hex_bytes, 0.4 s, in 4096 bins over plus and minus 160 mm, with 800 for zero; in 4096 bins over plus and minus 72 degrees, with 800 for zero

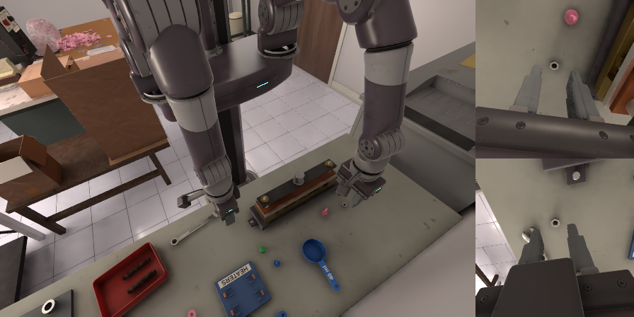R -84 564 273, 0 100 0, 48 0 -88, 34. L 269 564 313, 1 100 0, -47 0 88, 35. Base. Camera 1436, -7 76 65, 100 9 0

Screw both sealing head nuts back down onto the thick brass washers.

7FA804909800800800C908007F490B800800800CA5800800800
